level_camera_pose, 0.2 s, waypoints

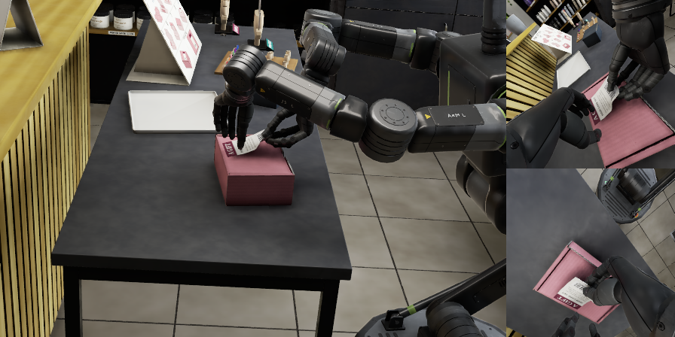R 88 702 1643, -83 54 -16, 53 84 7, 0, tips 17 42 124, 23 52 126, 4 53 124, -12 47 122, -28 49 109. L 20 688 1586, 0 100 -1, 16 -1 -99, 36, tips 15 -21 124, 21 -72 126, 4 -72 125, -13 -73 122, -28 -75 109. Base. Camera 1614, 3 43 90, 100 -7 0
R522675661417554484553584507000t500500500i500500500m500500500r500500500l500500500 L505672647500600499516499401036t500500500i500500500m500500500r500500500l500500500 B500500500

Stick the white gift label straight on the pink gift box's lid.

R523679661417554484553584507000t503520491i497486494m501494496 L504674652500600499516499401036t500501500
